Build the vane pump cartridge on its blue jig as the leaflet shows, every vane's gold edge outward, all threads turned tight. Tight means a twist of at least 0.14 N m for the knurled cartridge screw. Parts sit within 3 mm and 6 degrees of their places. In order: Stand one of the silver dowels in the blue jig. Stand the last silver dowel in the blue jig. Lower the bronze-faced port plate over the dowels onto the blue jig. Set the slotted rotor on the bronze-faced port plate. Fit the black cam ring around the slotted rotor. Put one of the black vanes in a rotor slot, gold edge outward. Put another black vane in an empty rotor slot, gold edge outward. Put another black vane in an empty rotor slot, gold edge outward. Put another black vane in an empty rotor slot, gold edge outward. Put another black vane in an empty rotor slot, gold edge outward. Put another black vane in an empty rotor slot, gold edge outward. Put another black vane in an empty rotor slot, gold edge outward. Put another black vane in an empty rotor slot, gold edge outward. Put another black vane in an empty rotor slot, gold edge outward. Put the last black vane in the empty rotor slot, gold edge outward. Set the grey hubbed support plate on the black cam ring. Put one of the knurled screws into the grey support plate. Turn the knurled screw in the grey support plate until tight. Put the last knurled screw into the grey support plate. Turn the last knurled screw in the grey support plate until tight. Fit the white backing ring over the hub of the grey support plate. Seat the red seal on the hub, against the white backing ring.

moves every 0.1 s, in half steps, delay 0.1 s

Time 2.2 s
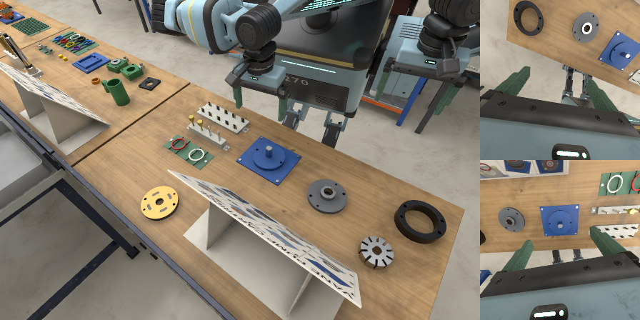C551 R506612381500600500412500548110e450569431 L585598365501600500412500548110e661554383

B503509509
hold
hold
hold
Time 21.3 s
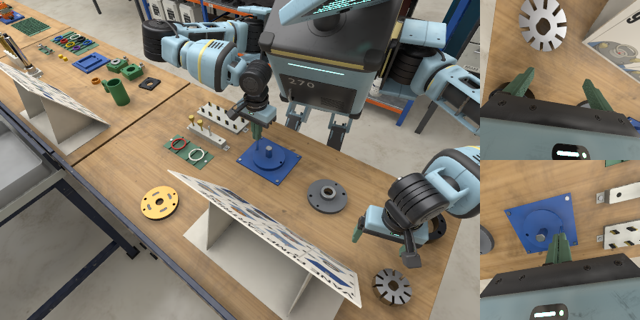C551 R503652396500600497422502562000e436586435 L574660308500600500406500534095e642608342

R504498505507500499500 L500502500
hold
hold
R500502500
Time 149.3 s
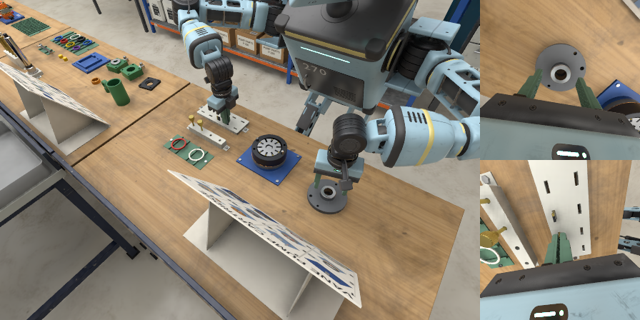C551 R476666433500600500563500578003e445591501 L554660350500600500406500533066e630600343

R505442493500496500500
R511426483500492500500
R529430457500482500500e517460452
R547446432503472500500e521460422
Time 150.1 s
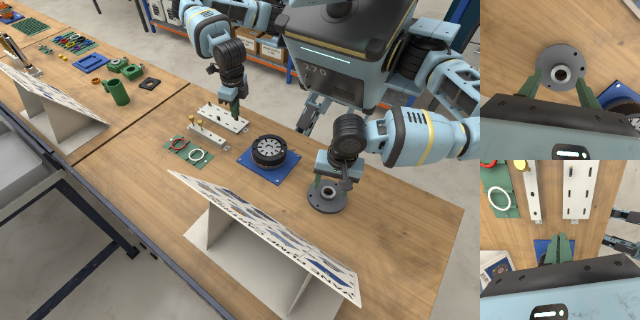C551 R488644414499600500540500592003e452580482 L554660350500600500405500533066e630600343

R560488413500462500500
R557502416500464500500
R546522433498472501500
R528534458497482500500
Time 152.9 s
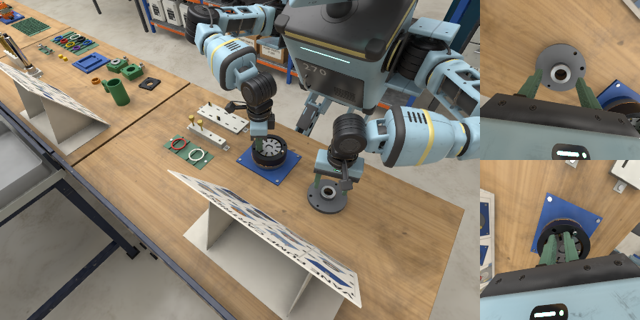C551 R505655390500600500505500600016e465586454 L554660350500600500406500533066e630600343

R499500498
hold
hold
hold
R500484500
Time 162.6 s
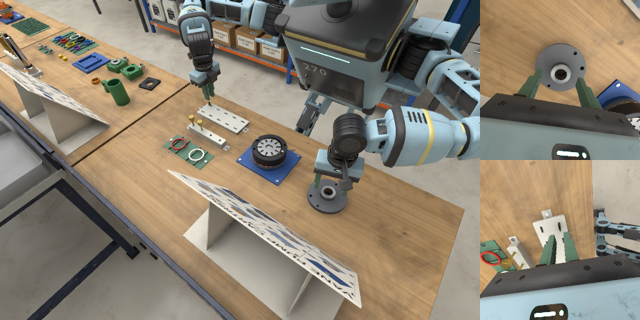C551 R459659460500600500563500578016e450600537 L554660350500600500406500533066e630600343

R498534501
R502520499
hold
hold
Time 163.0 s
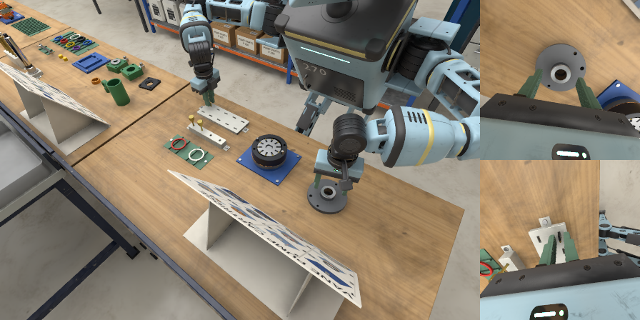C551 R458666461500600500562500578016e450602537 L554660350500600500406500533066e630600343

hold
hold
R500500500500500500484
hold
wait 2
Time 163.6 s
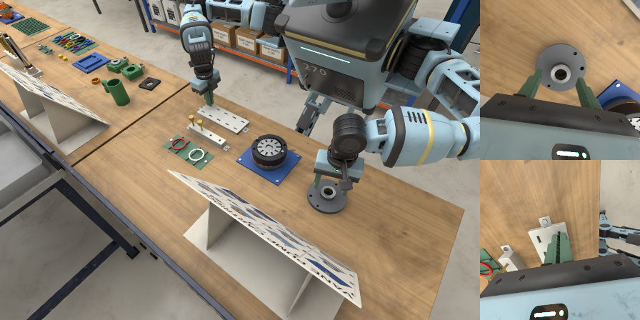C551 R458666461500600500562500578003e450602537 L554660350500600500406500533066e630600343

R500490500
R500474500
R509456489500498500500e498480488
R525442471500494500500e492466465
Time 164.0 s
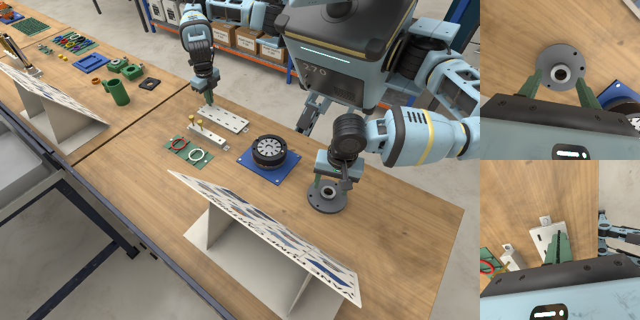C551 R458664461500600500562500578003e450602538 L554660350500600500406500533066e630600343

R544444450501488502500e485454439
R560460431500482500500
R569470421500480500500
R572472418502480499500
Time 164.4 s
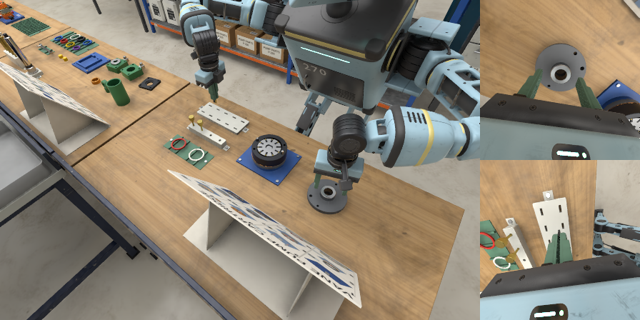C551 R465653453499600500557500582003e447593525 L554661350500600500406500533066e630601343

R572474418499480498500e504456390
R571474420499478498500e512458393
R571472420500478500500e519464392
R571474420500480500500e526470394
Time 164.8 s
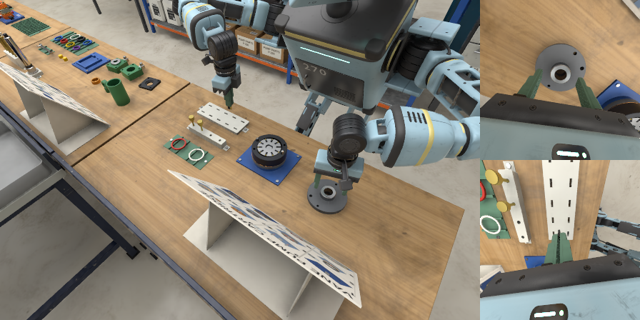C551 R483647433500600500542500591003e447583501 L554660350500600500406500533066e630600343

R571476417499480498500e533478396
R571476417499480498500e541478400
R571482420500480500500
R572490418498478501500
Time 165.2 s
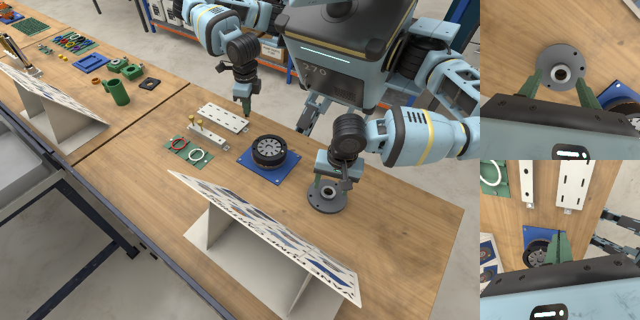C551 R498641415500600501527499596003e454578478 L554661350500600500405500533066e630600343

R574500417497478500500
R573504415499480498500e562504412
R562512427500482500500
R544528450498486501500
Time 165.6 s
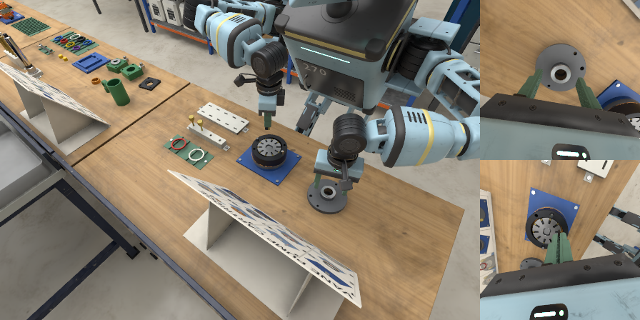C551 R512640399500600500513500599003e466578457 L554660350500600500406500533066e630600343

R524536472497492500500
R508538488
R502530496
hold
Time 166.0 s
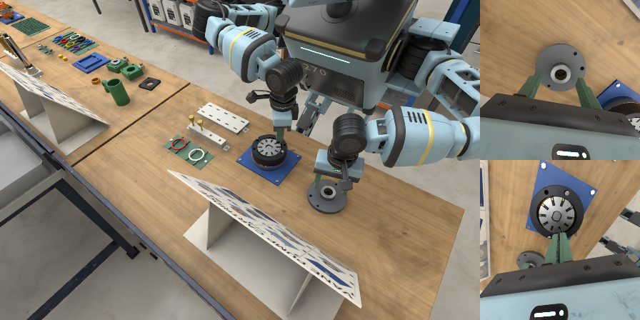C551 R521647389500600500504500600003e472582449 L554660350500600500406500533066e630600343

hold
hold
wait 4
R500502500
R501504502500502500500
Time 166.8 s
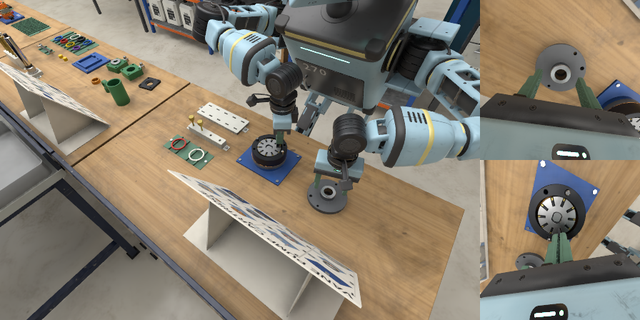C551 R521649389500600500505500600003e472583448 L554660350500600500406500533066e630601343

R501506502
R500508500
R500510500
R500510500
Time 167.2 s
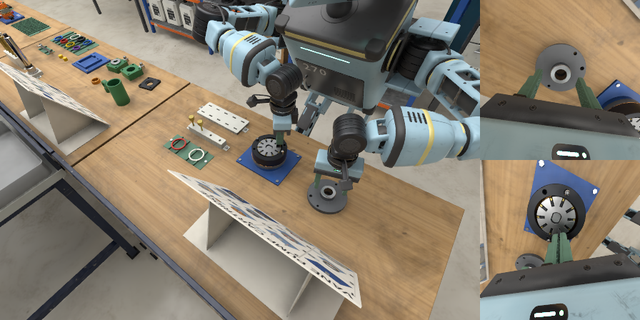C551 R521650389500600500505500600003e472583448 L554660350500600500406500533066e630601343

R500510500
R500510500
R500510500
R500510500
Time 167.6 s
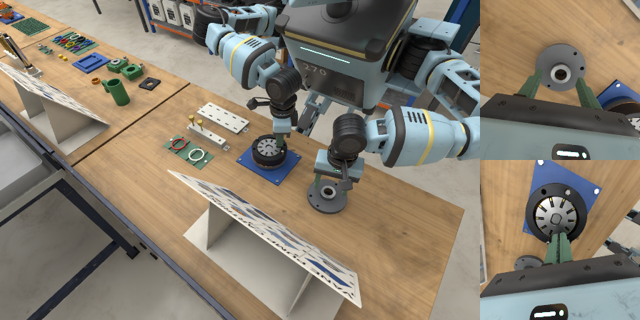C551 R521652389500600500505500600003e472584448 L554660350500600500406500533066e630601343

R500510500500500500513
R500510500
R500508500
hold
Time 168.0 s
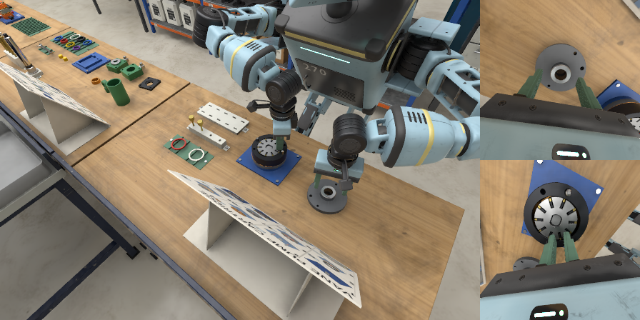C551 R521655389500600500505500600016e472585447 L554660350500600500406500533066e630601343

hold
hold
R500500500
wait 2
R500484500 L498508501
R497468503500502500514 L498516501
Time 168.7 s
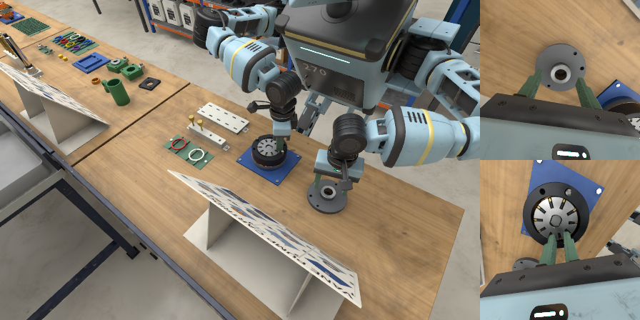C551 R521655389500600500505500600016e472586447 L554661350500600500406500533066e630601343

R476456512500506500500 L500522503
R454456523500512500500e474470540 L500524503
R426470533500518500500 L498524501
R410490542502524499500 L498520501
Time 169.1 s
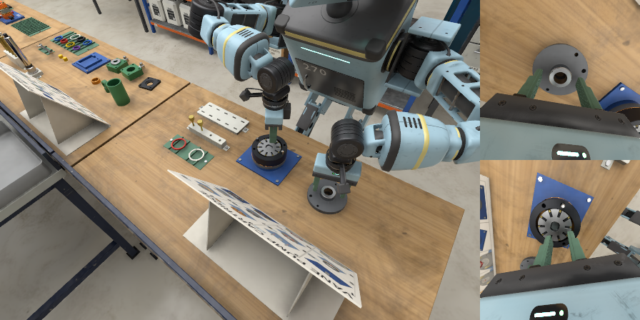C551 R514646392500600499512501599030e469581452 L554665350500600500406500533066e629602342

R402498545502526499500 L500512500
R402498545500526500500 L500504500500500500460
R405498546501526502500e460500573 L500500500500500500460
R404498547501526502500e465500574 L500500500500500500460
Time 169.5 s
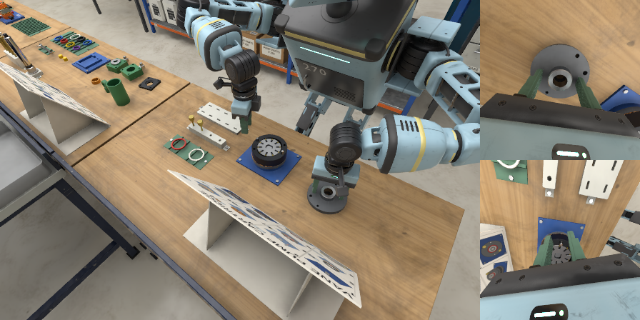C551 R493645402500600500531500595030e457581468 L554668351500600500406500533058e629604342

R404498544500524500500e468506574 L500500500500500500460
R404498544500524500500e472508573 L500500500500500500490
R402498545501526502500 L500500500500500500490
R407498544501526502500 L500500500500500500490
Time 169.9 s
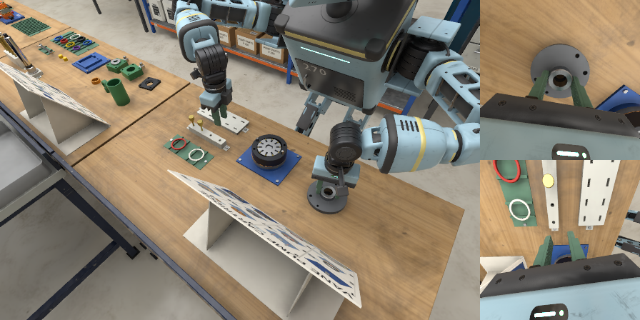C551 R472645412500600500548500588030e450582485 L554668351500600500406500533043e629604342

R416510540500522500500
R430522532500518500500
R459530519
R482532507500504500500
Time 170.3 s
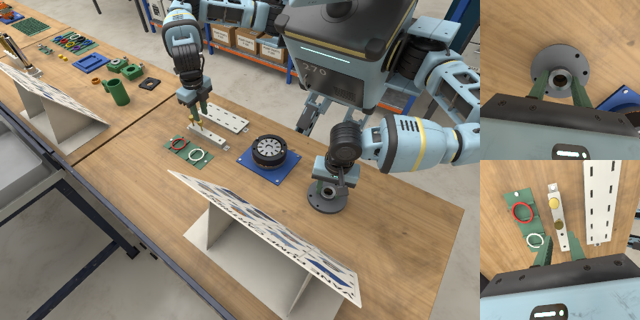C551 R455648420500600500561500579030e447586497 L554668351500600500405500533043e629604342

R497522500
R500506500e502494499
hold
hold
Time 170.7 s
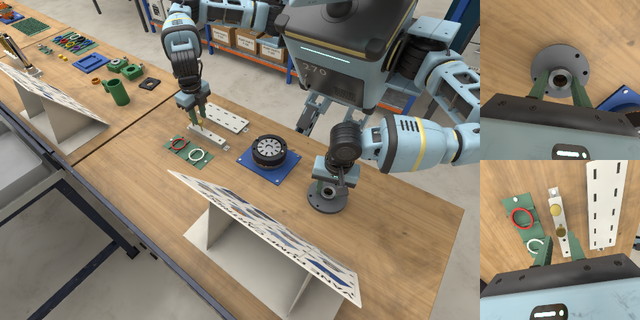C551 R454651421500600500562500579030e446588498 L554668351500600500405500533043e629604342

L500484500
L498464501
L485434510500506500500
Re500500500 L471408527500514500500e469456503
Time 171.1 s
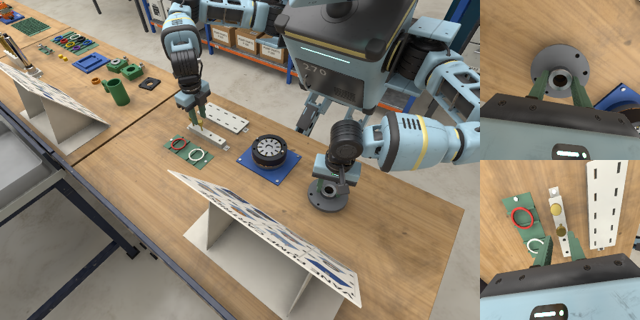C551 R454651421500600500562500579030e446588498 L553664351500600500406500533043e629603342

L455406543498522501500e450450506
L443416553498528501500e438456507
L435428560500532500500e425464511
L433440564500534500500e419466516
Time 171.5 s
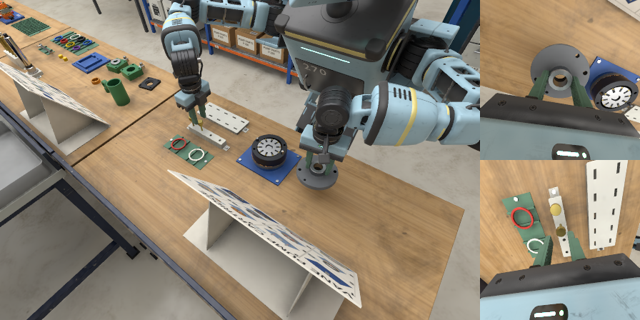C551 R454651421500600500562500579030e446588498 L545648359500600500412500547043e619594343

L426456570498538501500e413472521
L424476571498540501500e407484526
L421488574500540500500e404492531
L423494573500538500500e407496536
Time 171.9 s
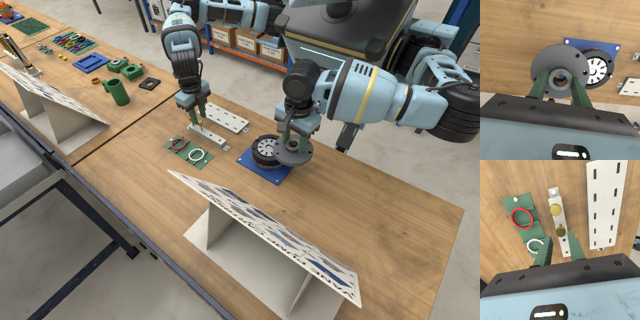C551 R454651421500600500562500579030e446588498 L527639375500600500431500572043e600589348

L435504562500534500500e423504533
L453514547500526500500e444508526
L475522526500514500500e468512514
L489524509e490510503
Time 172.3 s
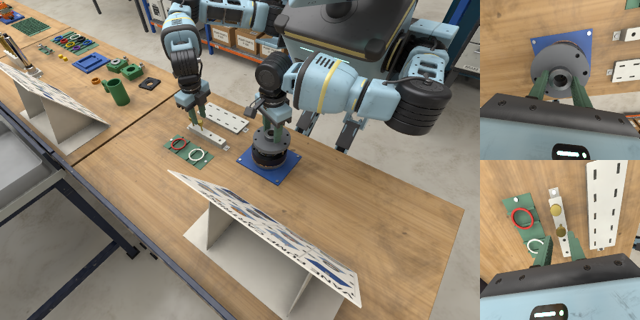C551 R454651421500600500562500579030e446588498 L515642387501600500448500586043e583590355

L498514501e497508500
L502500499500500500500e500500500
Le503492500
hold
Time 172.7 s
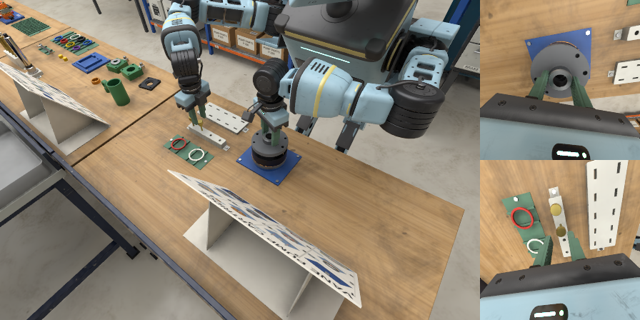C551 R454651421500600500562500579030e446588498 L513646388501600500450500587043e582592355

hold
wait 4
L501494504500500503500
L501496507498498504500
L502498509498498504500
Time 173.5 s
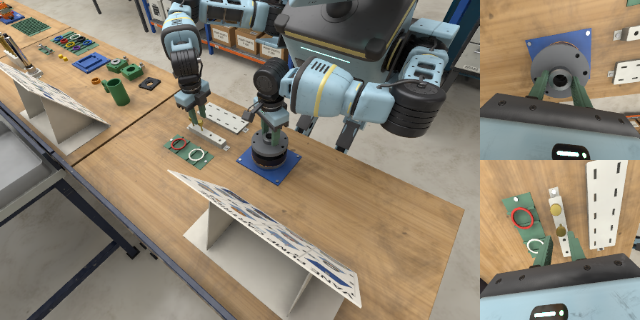C551 R454651421500600500562500579030e446588498 L513646388500600500450500587043e582592355

L501498507
hold
L500496500
L500500500
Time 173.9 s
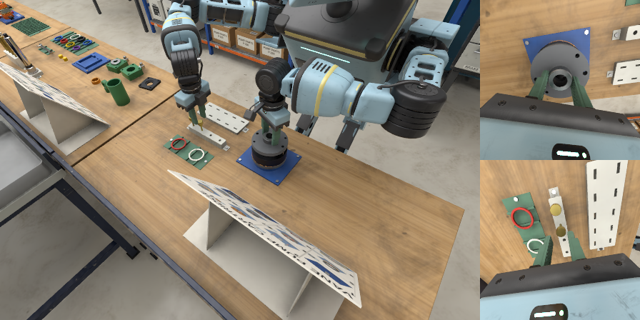C551 R454651421500600500562500579030e446588498 L513647389498600499449500586043e582592355

L500502500
L501504502
L500504500
L498506501500500500500
